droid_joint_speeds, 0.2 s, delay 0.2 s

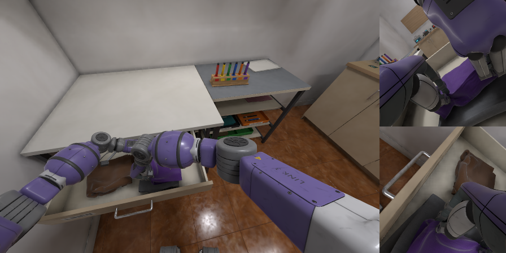R joints 79 -9 -94 64 66 -61 -26, 365 184 743, 6 -32 -94, -19 93 -33, 0, tips 14 36 124, 21 49 125, 4 49 126, -13 47 122. L joints 49 42 -38 67 111 -61 -96, 476 209 744, 11 -31 -95, -19 93 -32, 0, tips 16 -39 124, 21 -55 125, 4 -49 126, -13 -47 122. Torso joints 448. Base. Head 0 49. Camera 157 0 1330, 66 0 -75, 0 -100 0

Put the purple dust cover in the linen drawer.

[0.00, -0.01, 0.00, -0.01, 0.00, 0.00, 0.00, 1.00, 0.000, 0.000, 0.000, 0.000, 0.000, 0.000, 0.000, 0.000, 0.000, 0.000, 0.000, 0.000, -0.01, 0.00, 0.00, -0.01, 0.01, 0.00, -0.01, 1.00, 0.000, 0.000, 0.000, 0.000, 0.000, 0.000, 0.000, 0.000, 0.000, 0.000, 0.000, 0.000, 0.000, 0.000, 0.000, 0.00, 0.00, 0.00]
